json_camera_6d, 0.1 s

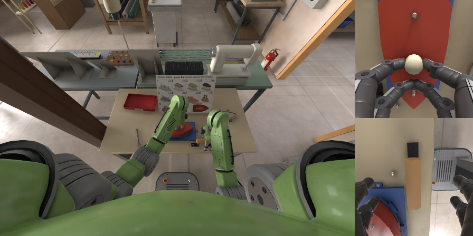R 181 133 738, 1 50 87, 1 87 -50, 120, tips 18 -68 147, 18 68 147, -18 68 147, -18 -68 147. L 12 53 808, 0 50 87, -1 -87 50, 19, tips 19 17 145, 18 -18 146, -18 -4 146, -18 5 146. Base. Head 0 60. Camera 823, 0 -50 -87
{"right": {"position": [0.181, 0.133, 0.738], "rotation": [1.000, -0.009, -0.003, 0.007, 0.867, -0.498], "gripper": 0.120, "thumb": [0.018, -0.068, 0.147], "index": [0.018, 0.068, 0.147], "middle": [-0.018, 0.068, 0.147], "ring": [-0.018, -0.068, 0.147]}, "left": {"position": [0.012, 0.053, 0.808], "rotation": [-1.000, 0.010, -0.003, -0.010, -0.867, 0.498], "gripper": 0.019, "thumb": [0.019, 0.017, 0.145], "index": [0.018, -0.018, 0.146], "middle": [-0.018, -0.004, 0.146], "ring": [-0.018, 0.005, 0.146]}, "base": [0.000, 0.000, 0.000], "head": [0.001, 1.049]}

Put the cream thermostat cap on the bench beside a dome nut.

{"right": {"position": [0.180, 0.133, 0.738], "rotation": [1.000, -0.009, -0.003, 0.007, 0.867, -0.498], "gripper": 0.120, "thumb": [0.018, -0.068, 0.147], "index": [0.018, 0.068, 0.147], "middle": [-0.018, 0.068, 0.147], "ring": [-0.018, -0.068, 0.147]}, "left": {"position": [0.011, 0.051, 0.806], "rotation": [-1.000, 0.009, -0.004, -0.010, -0.866, 0.499], "gripper": 0.005, "thumb": [0.019, -0.005, 0.134], "index": [0.018, 0.016, 0.127], "middle": [-0.018, 0.031, 0.122], "ring": [-0.018, -0.029, 0.123]}, "base": [0.000, 0.000, 0.000], "head": [0.001, 1.047]}
